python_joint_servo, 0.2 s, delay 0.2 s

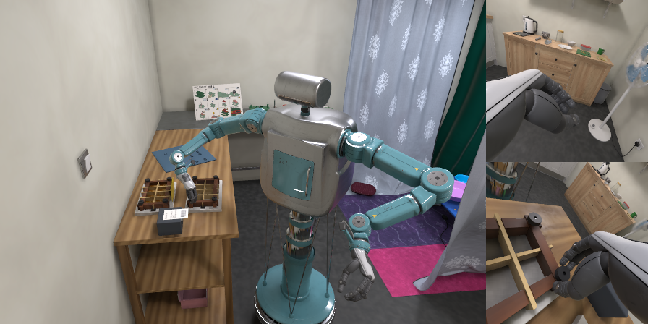R joints -22 67 10 86 109 -68 -92, 299 -481 64, 0 0 -100, 33 94 0, 30, tips 15 24 124, 24 70 125, 6 69 125. L joints 80 81 -106 122 0 -62 172, 506 423 222, 78 -25 -57, -31 -95 0, 13, tips 15 -33 124, 21 -61 125, 4 -61 125. Torso joints 370. Base. Camera 1219 625 1020, -68 -56 -47, -63 78 -1
right.servo_j([-0.384, 1.176, 0.177, 1.502, 1.906, -1.194, -1.612])
right.gripper.move(0.030)
right.move_thumb(0.015, 0.024, 0.124)
right.move_index(0.024, 0.070, 0.125)
right.move_middle(0.006, 0.069, 0.125)
left.servo_j([1.393, 1.418, -1.847, 2.131, 0.000, -1.086, 2.999])
left.gripper.move(0.013)
left.move_thumb(0.015, -0.033, 0.124)
left.move_index(0.021, -0.061, 0.125)
left.move_middle(0.004, -0.061, 0.125)
torso.move(0.370)
base.move(0.000, 0.000, 0.000)

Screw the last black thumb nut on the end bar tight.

right.servo_j([0.038, 1.164, -0.159, 1.348, 1.815, -1.528, -1.979])
right.move_thumb(0.015, 0.025, 0.124)
right.move_middle(0.007, 0.070, 0.125)
left.servo_j([1.393, 1.419, -1.847, 2.132, -0.001, -1.085, 3.000])
left.move_middle(0.004, -0.060, 0.125)
